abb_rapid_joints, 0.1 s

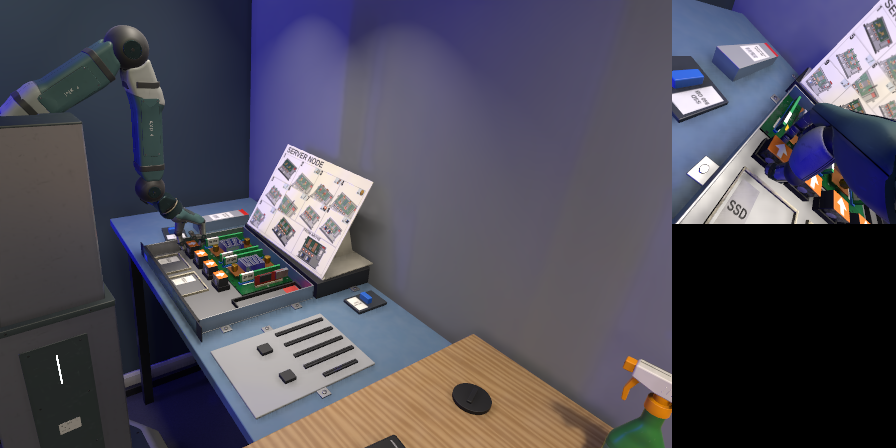R joints 92 47 134 -39 -1, 60 -419 890, -1 -1 -100, -3 -100 1, 22, tips 15 21 124, 15 73 125, 6 43 73. Torso joints 766. Base. Camera -1143 97 1548, 68 -62 -40, -64 -76 9
MoveAbsJ [92.0,47.2,134.2,-38.9,-0.7], vmax, fine, tool0;
g_MoveTo 21.8;
Set_thumb [15.3,21.4,124.3];
Set_index [15.3,73.0,125.5];
Set_middle [6.4,43.2,72.9];
Set_torso [765.5];
Set_base [0.0,0.0,0.0];

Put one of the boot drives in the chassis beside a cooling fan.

MoveAbsJ [92.0,44.6,135.3,-37.5,-0.7], vmax, fine, tool0;
g_MoveTo 21.4;
Set_thumb [15.2,20.9,124.3];
Set_index [15.5,72.8,125.5];
Set_middle [6.4,43.2,73.3];
Set_base [-0.1,0.0,0.0];
